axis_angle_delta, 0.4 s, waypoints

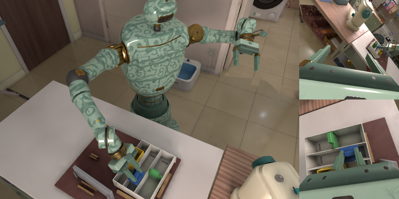R 677 -371 83, 45 31 -84, 56 -83 0, 31. L 483 289 263, 73 -44 -53, -29 -89 35, 110. Base. Camera 1062 -475 921, -63 28 -72, 42 91 -2

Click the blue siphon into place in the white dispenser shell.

right position: 0.0 0.1 -0.1; rotation: -0.50 0.86 0.05 0.6; gripper: 4.3
left position: 0.0 0.0 0.0
base: 0.0 0.0 0.0
